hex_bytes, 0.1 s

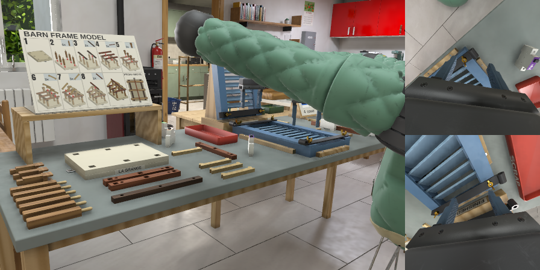R 226 223 1567, -1 100 0, -94 0 -33, 70. L 378 234 1222, 0 100 0, -97 0 23, 70. Base. Camera 364, 1 23 97, 100 -3 0

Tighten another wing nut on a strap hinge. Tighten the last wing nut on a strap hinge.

81470D7768078027C25D889488978B7FE7FB7A05C1800800800
